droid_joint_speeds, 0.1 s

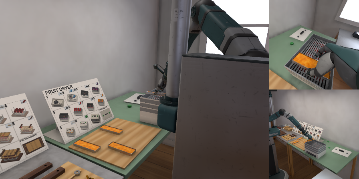R joints -54 51 88 4 49, 435 570 210, -27 41 -87, 95 27 -17, 26, tips 16 19 124, 16 74 125, 6 45 63. Torso joints 832. Base. Camera -573 -111 548, 73 63 -26, 66 -75 2

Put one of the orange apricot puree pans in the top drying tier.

[0.01, 0.15, -0.04, -0.11, -0.01, 0.89, 0.000, 0.000, 0.000, 0.000, 0.000, 0.000, 0.000, 0.000, 0.000, 0.000, 0.000, 0.000, 0.00]
